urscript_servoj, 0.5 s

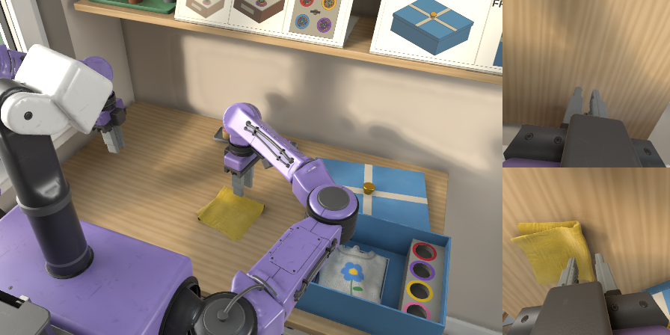R joints 96 23 88 80 -49 -112 14, 553 -68 52, 0 0 -100, 98 -18 0, 31. L joints 156 23 9 98 -3 -71 -60, 512 283 112, 0 -9 -100, -100 -1 0, 16. Torso joints 566. Base. Camera -247 -410 841, 71 28 -64, 38 -93 1
servoj([1.6713, 0.4048, 1.5438, 1.4023, -0.8468, -1.9512, 0.2482]) # right
rq_move(171) # right
servoj([2.7148, 0.4003, 0.1513, 1.7129, -0.0445, -1.2463, -1.0398]) # left
rq_move(212) # left
set_torso([0.566])
set_base([0.000, 0.000, 0.0000])

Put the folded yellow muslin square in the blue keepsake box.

servoj([1.6157, 0.4166, 1.5563, 1.4316, -0.9090, -1.9254, 0.2525]) # right
servoj([2.7134, 0.4007, 0.1508, 1.7143, -0.0464, -1.2428, -1.0409]) # left
set_torso([0.567])
set_base([0.000, 0.000, 0.0003])
